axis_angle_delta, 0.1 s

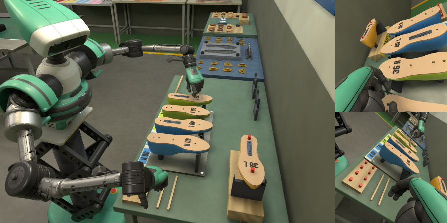R 525 -353 176, 2 1 -100, 4 100 1, 58, tips 15 10 124, 24 83 125, 6 83 125, -10 40 66, -21 39 60. L 552 289 158, -1 0 -100, -54 84 0, 13, tips 17 -27 106, 17 -67 108, 7 -44 74, -10 -40 66, -21 -39 59. Base. Camera 706 -804 802, -21 80 -56, 97 23 -3

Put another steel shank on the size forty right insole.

right position: 0.0 0.0 0.0; thumb: 0.0 -0.1 0.0; index: 0.0 0.0 0.0; middle: 0.0 0.0 0.0; ring: 0.0 0.0 0.0; little: 0.1 0.0 0.0
left position: 1.4 5.3 -0.8; rotation: 0.05 0.02 1.00 9.0; gripper: 1.3; thumb: 0.0 0.0 0.0; index: 0.0 0.0 0.0; middle: 0.0 0.0 0.0; ring: 0.0 0.0 0.0; little: 0.0 0.0 0.0
base: 0.0 0.0 0.0
